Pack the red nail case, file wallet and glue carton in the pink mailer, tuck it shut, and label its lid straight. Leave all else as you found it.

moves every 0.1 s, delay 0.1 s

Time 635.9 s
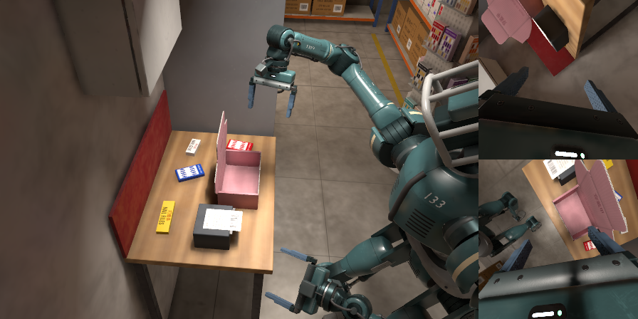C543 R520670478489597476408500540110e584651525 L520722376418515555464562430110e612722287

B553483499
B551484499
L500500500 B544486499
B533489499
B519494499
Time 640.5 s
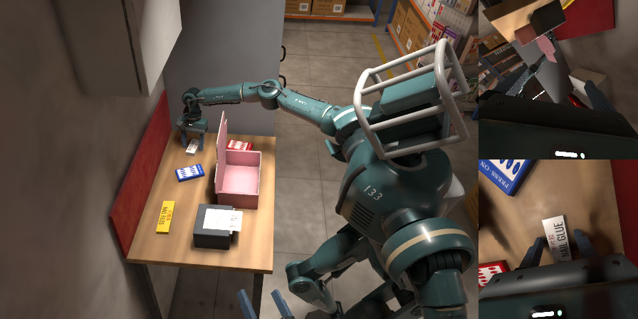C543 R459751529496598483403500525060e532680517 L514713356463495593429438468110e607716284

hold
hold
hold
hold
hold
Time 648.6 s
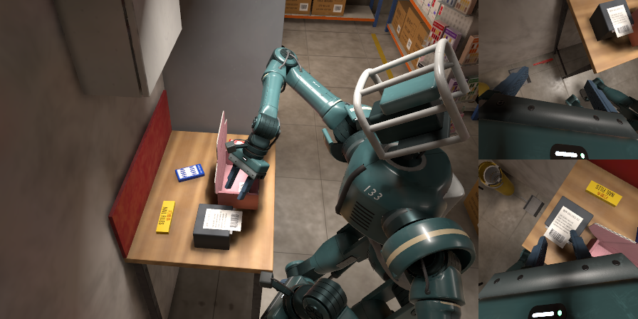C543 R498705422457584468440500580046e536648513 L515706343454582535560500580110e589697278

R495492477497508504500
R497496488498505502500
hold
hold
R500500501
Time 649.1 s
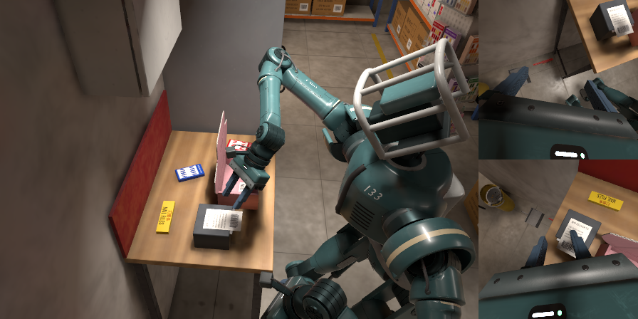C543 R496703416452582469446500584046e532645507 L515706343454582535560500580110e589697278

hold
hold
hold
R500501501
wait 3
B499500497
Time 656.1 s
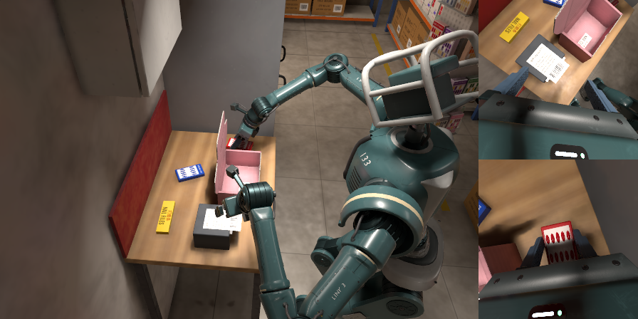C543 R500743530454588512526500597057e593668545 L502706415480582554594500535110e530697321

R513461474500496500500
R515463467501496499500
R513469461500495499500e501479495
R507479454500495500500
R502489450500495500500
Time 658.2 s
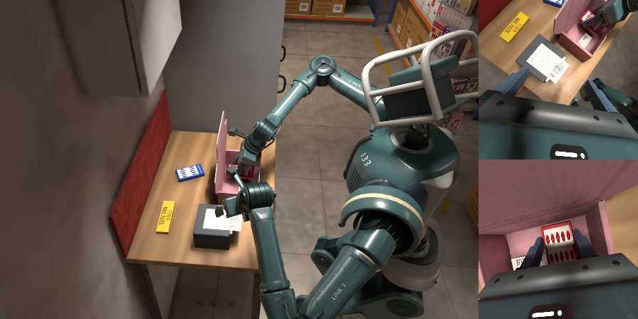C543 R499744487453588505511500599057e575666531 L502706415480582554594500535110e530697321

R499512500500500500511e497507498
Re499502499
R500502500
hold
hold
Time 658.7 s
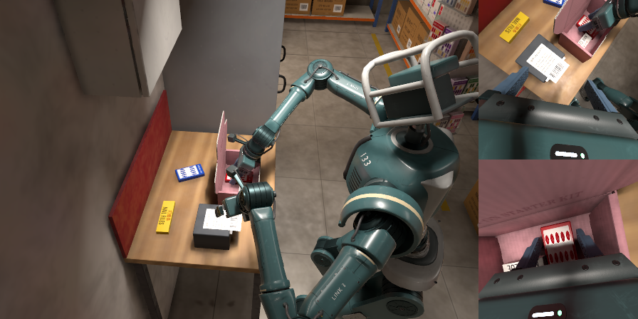C543 R498749487453588505511500599068e574668530 L502706415480582554594500535110e530697321

hold
R500487500 L488499501500503500460
R500475500500498500500 L475498503500507500460
R499473500500493501500 L465498505499509500460
R500477500500487503500 L457499507499510500467
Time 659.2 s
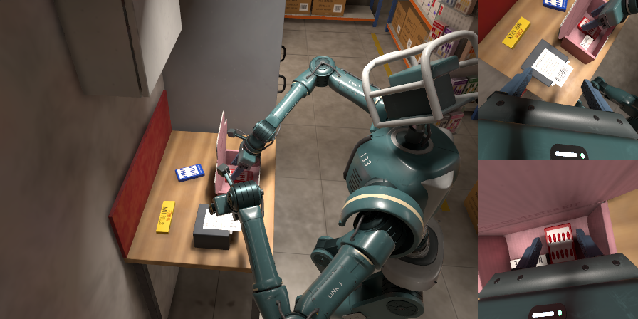C543 R498741487452588503507500600068e577664531 L493705416485582555596500526088e526699326

R500481501500484504500 L454502510499509500500
R502483503499484503500 L454505511499507500500
R505475507499483503500e520491515 L454508513500505500500
R508466510499483504500e526487517 L455511515500504501500
R510464512499484504500 L458516517500504501500
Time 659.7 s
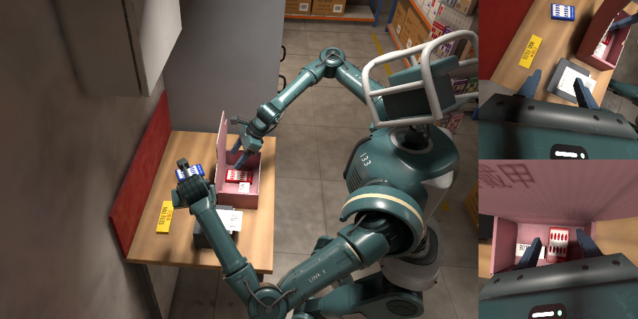C543 R500727490447584487476500597068e588659540 L468709423493583555599499513064e515701344

R509468514499485503500 L461521518500504501500
R507476512499488502500 L464528518499504501500
R505484508499491501500 L468533518499505501500
R503493504 L472536518500506501500
R501499501500499500500 L476538518500506501500
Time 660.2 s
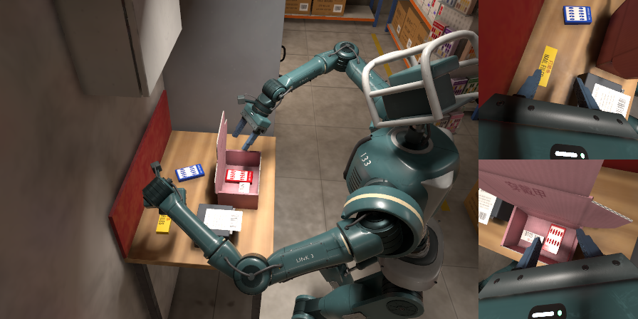C543 R504715495448582475458500591068e597659545 L449724434499583555600499502064e510700363

L480539516499505501500
L485538514499504501500
R500500500 L492531510
L497523506
L498512503500500500500
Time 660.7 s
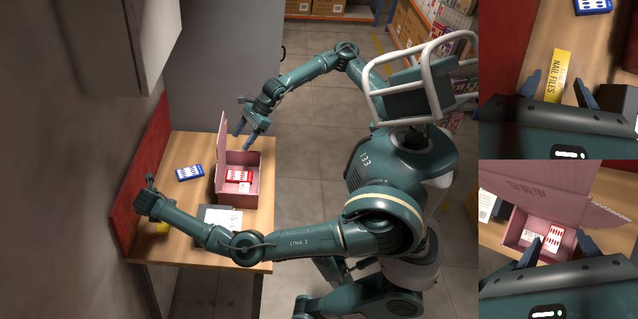C543 R504715495448582476458500591068e597659545 L443742441502584554600500495064e509700377

L499504501
hold
hold
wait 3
L499500500
hold
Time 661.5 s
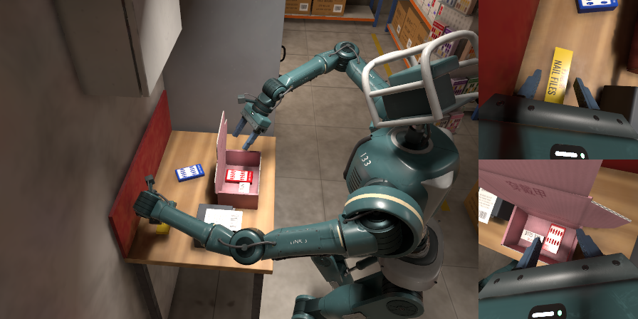C543 R504715495448582476458500591068e597659545 L443743441503584554600500495064e509700379

hold
hold
L501506503
L502512505500501500500
L502514505
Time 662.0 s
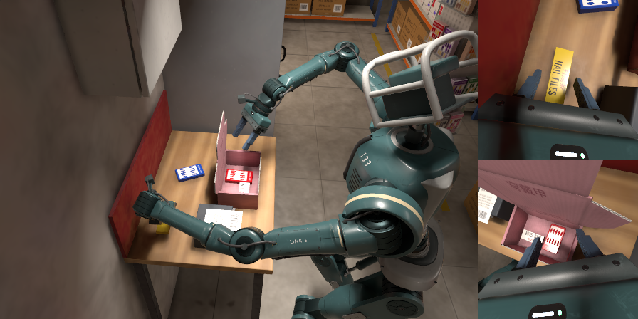C543 R504715495448582476458500591068e597659545 L443745442503584554600500495064e509700380

L501511503
L501507501
hold
hold
L500499500500500500472
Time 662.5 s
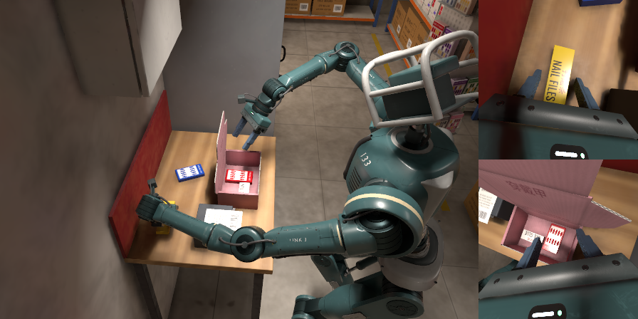C543 R504715495448582476458500591068e597659545 L443749443503584554600500494064e510701381

hold
hold
hold
hold
hold
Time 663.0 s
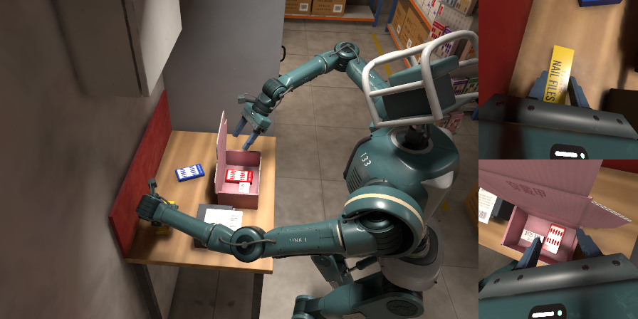C543 R504715495448582476458500591068e597659545 L443749443503584554600500494039e510701381

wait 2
R503500508 L501488498
R507500517 L505475494
R511500523 L514469484
R512500525 L523471473500501500500
R510500522 L528473468
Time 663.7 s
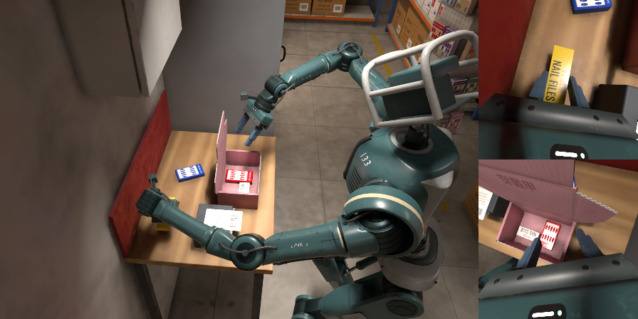C543 R507715501448582476458500591068e602660548 L446740440503584554600500494039e510702372

R507500516 L531473468e512508455
R503500508 L533473469
L535474471500501499500
R500500500 L537475476
L540475481
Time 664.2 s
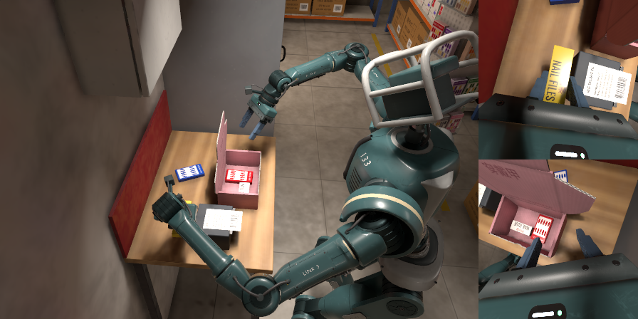C543 R510715509448582476458500591068e608662551 L465723421503584554600501493039e517704343

L544478489500502499500
L546481499
L545488513
L542495526
L537500535500501499500
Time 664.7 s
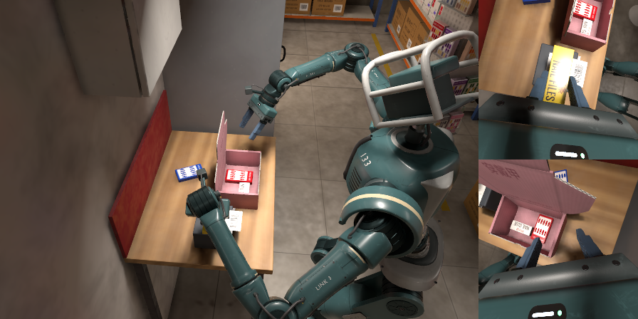C543 R510715509448582476458500591068e608662551 L487714419504584554600501492039e522703333

L531504540
L526507544500501500500
L522508546
L518509547501501500500
L513511548
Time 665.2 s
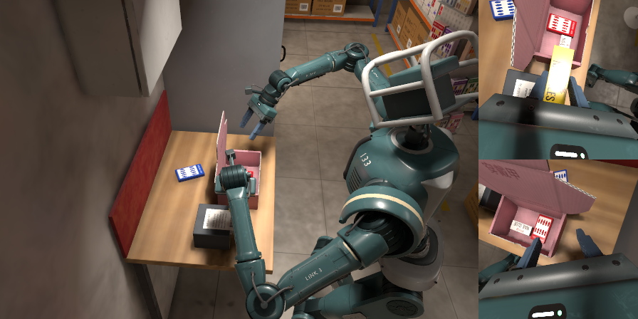C543 R510715509448582476458500591068e608662551 L505717443505584554600500491039e516709352

L508512549
L505512549
L501513548500500500500e498506544
L498513545e500505541
L496511536
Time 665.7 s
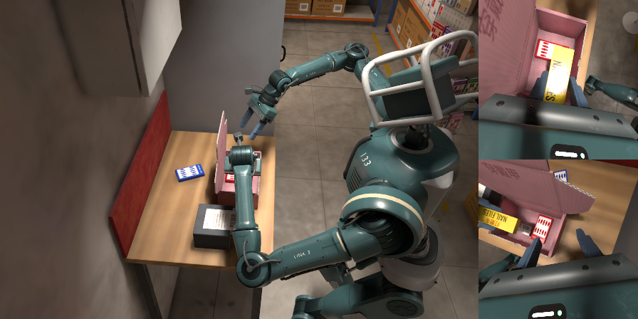C543 R510715509448582476458500591068e608662551 L509723468505584554600500490039e514712371

L496507525
L497503512
hold
hold
hold
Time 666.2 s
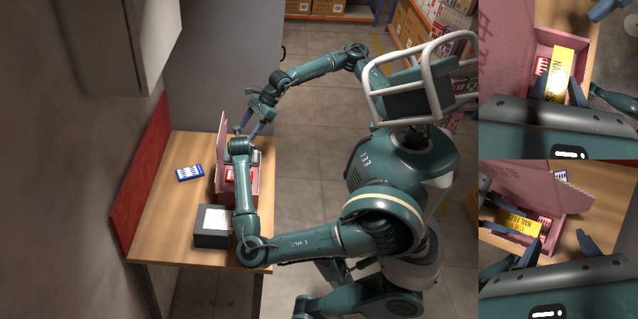C543 R510715509448582476458500591068e608662551 L508726479505584554599500490039e514712381

L499510500
L499521501500501500500
L499527501
L499527501
L499522500
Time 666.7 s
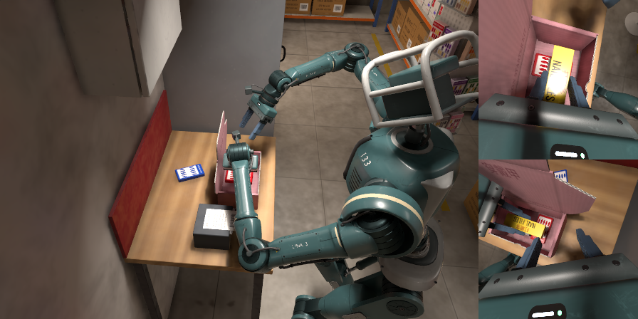C543 R510715509448582476458500591068e608662551 L507735480506584554599500489039e516716380

L498515500
L498512500
L499509500500501500511
L500505500
L500502500500500500500
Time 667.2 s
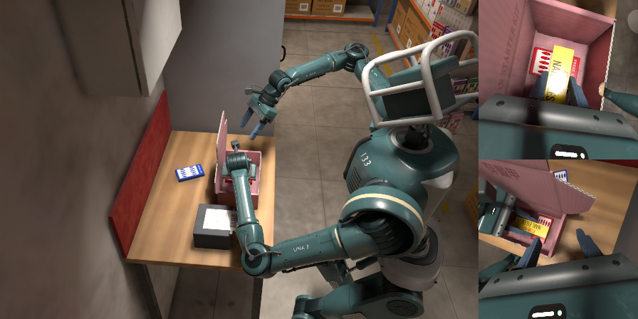C543 R510715509448582476458500591068e608662551 L506743480506584554599500488044e517718379

hold
hold
hold
R499495499501495498460 L500486499
R498490498502490496460 L500471496499500500476
R496487497503487495464 L501463483496500500500
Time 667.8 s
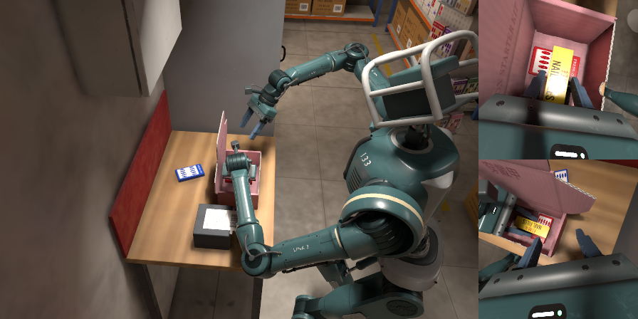C543 R510714509450583475455500589062e607662550 L507741480506584554599500488050e517718379

R495485497504484494500e482492491 L503462469493500501500
R493483498505483494500e479491488 L502463461490500501500e490480487
R491483500505483495500e476492486 L500464458489500500500
R488483503505483495500 L495463460489500500500
R486483505506484495500 L489460464490500501500e488460486
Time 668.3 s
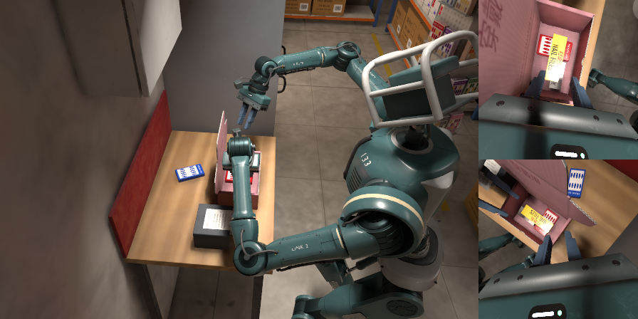C543 R506705508469590469429500570026e594657543 L507719461504591541599500489039e510704372

R486487506506484495500 L481459470490500501500e487446485
R487489506506483496500 L473461474490500500500e490441490
R487492507507483497500 L464468478488500500500
R488493507507483497500 L460478482488500501500
R489496507507483497500 L470496490491500501500
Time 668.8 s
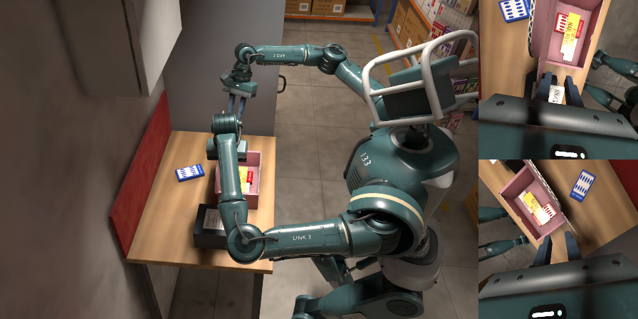C543 R499699512487595473410500544026e579655531 L492699446503598521599500489026e506679370

R489497506507484498500 L482510497495500501500
R490499506508484499500 L493511500
R491503506508485499500
R493509504506489499500 L500501500
R495513501503493500500 Le501470489
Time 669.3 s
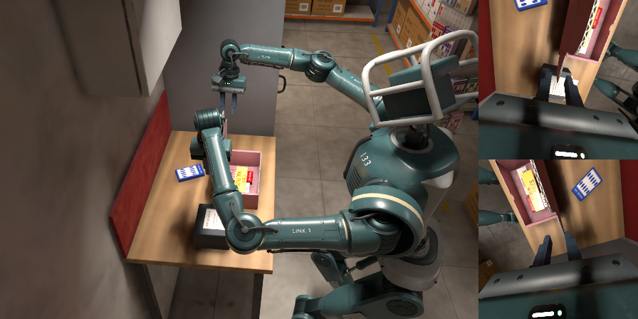C543 R493698515497599484401500516026e569656519 L485701445502599514599500489026e506679372

R498510501502496500500
R500503500
R499500499500500500500
hold
R500499500 L499498500
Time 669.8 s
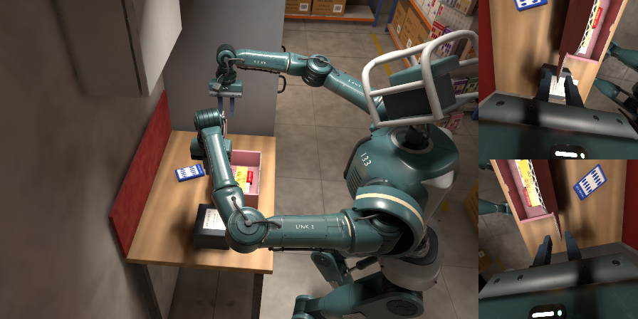C543 R492702515499599486401500511026e568657518 L485701445502599514599500489026e506671369

R499493500500502500500 L495492499500501500500
R498488500500503500500 L492488498500503500500
R499497499 L494498499
R500509498 L498509501
R500510499 L499510501
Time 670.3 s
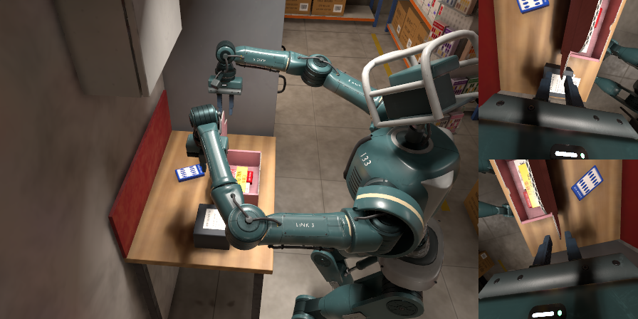C543 R492699515498599486401500513026e567656516 L483698444502599514599500487026e506670370

R500504500
hold
L501500500
R500501501 L501501501
R501506502 L504506503
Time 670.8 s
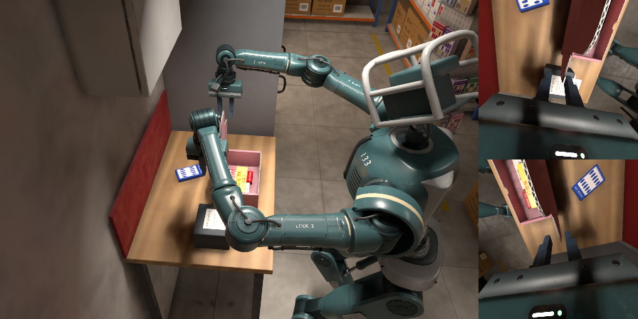C543 R492702515498599486401500513026e568657518 L483701445502599514599500487026e506671370

R502512504 L506511505
R501515503 L505515504
R500515500 L502515503
R499514498 L500515502
R500512498 L500513502
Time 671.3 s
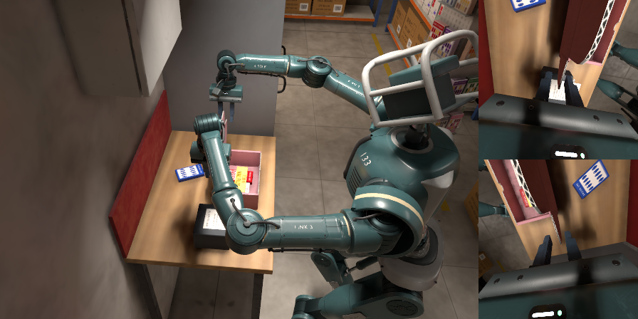C543 R493708515498599486401500513026e569660520 L485707446502599514599500487026e506674370

R500507499 L500507501
hold
hold
R500500500500500500474 L500500500500500500474
hold
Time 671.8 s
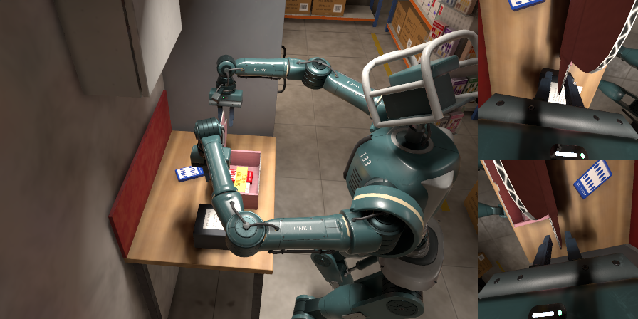C543 R492711515498599486401500513026e569661521 L485710447502599514599500487026e506676370

hold
hold
hold
hold
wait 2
R502500499500505500500 L502500500500495500500
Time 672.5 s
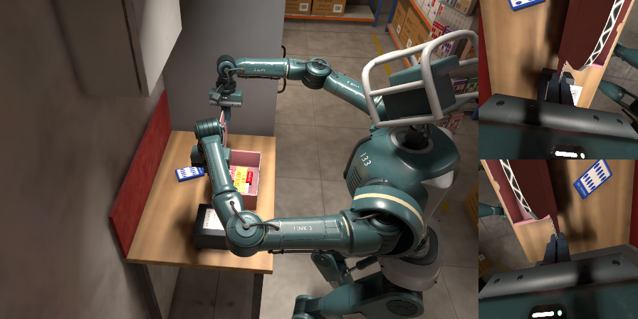C543 R492711515498599486401500513002e569661521 L485710447502599514599500487002e506676370

R504500499500511500500 L504500500499490500500
R505500499500515500500 L505500500499485500500
R505500498500517500500 L506500501499482500500
R506500497500518500500 L507500501499482500500
R506500497500519500500 L507500501500482499500
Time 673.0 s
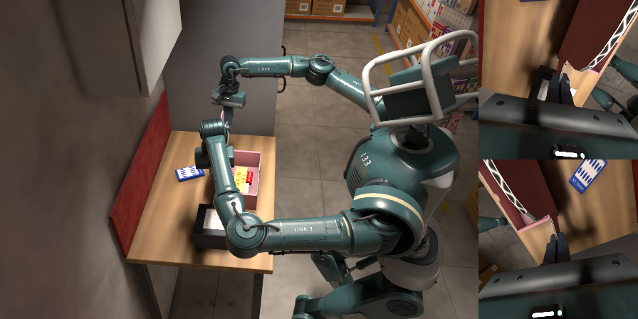C543 R495711514495599487407500537002e573659527 L487710447498599514599501511002e506676368

R506500497500519500500 L506500502500481499500
R505500497500519500500e508492506 L506500503499481500500
R505501496500519500500 L506500503499481500500
R505501496500519500500 L506500503500481499500
R504501495500519500500 L506500504500481499500
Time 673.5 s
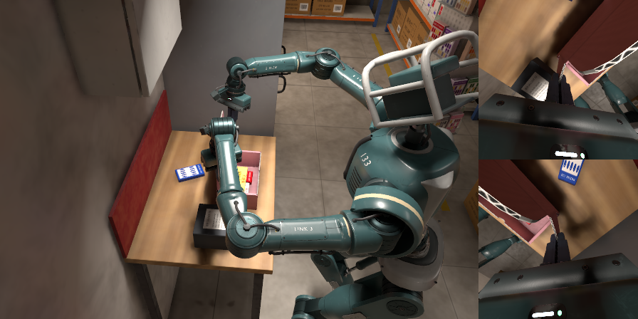C543 R498711512490599490426500567002e578656530 L490710448493599513589501545002e506675369

R504501495500519499500 L506500505499481499500
R504501495500519500500 L505500505499482499500
R503501495500519500500 L505501505500482500500
R503501495500519500500 L505501505500482500500
R502501495500519500500 L504501506500481499500
